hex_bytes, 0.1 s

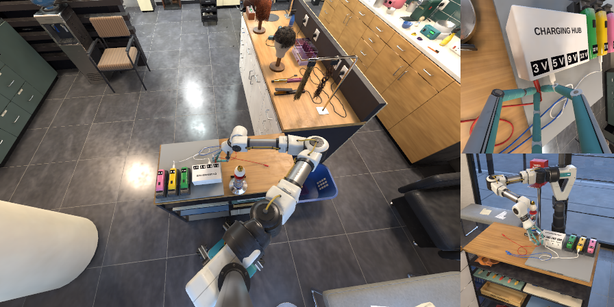R -96 975 507, -49 87 -7, -72 -36 59, 5, tips 0 -8 199, 13 7 199, -4 1 198. Base. Head -42 60. Camera 1026, 0 87 49, 100 0 0

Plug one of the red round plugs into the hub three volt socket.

800800800800800800FE38008008007DF7FC7F58027F3800800800800800800
